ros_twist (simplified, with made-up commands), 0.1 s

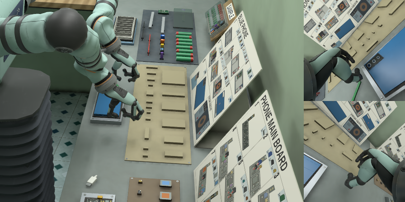R 449 -144 55, 0 0 -100, 99 -17 -1, 26, tips 13 13 90, 13 66 91, 5 37 62. L 427 103 44, -7 0 -100, -100 0 7, 11, tips 15 -23 91, 15 -56 92, 5 -36 62. Base. Camera 530 -1356 853, -1 86 -52, 100 4 5

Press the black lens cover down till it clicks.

right_twist: {linear: {x: 0.000, y: 0.000, z: 0.000}, angular: {x: 0.00, y: 0.00, z: 0.00}}
right_gripper: {position: 0.026}
right_thumb: {thumb_x: 0.000, thumb_y: 0.000, thumb_z: 0.000}
right_index: {index_x: 0.000, index_y: 0.000, index_z: 0.000}
right_middle: {middle_x: 0.000, middle_y: 0.000, middle_z: 0.000}
left_twist: {linear: {x: 0.062, y: 0.093, z: 0.001}, angular: {x: -0.01, y: -0.17, z: 0.00}}
left_gripper: {position: 0.011}
left_thumb: {thumb_x: 0.000, thumb_y: 0.000, thumb_z: 0.000}
left_index: {index_x: 0.000, index_y: 0.000, index_z: 0.000}
left_middle: {middle_x: 0.000, middle_y: 0.000, middle_z: 0.000}
cmd_vel: {linear: {x: 0.000, y: 0.000}, angular: {z: 0.00}}
